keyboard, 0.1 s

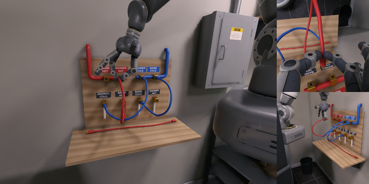R -84 89 624, -31 95 -1, -93 -31 -19, 4, tips 0 -15 176, 30 94 177, 0 12 177, -30 94 177. Camera 435, 1 25 97, 100 -3 0

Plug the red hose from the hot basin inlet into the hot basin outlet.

> a15 f6 w11 q1 x4 thumb 0 3 -1 middle 0 -4 -3
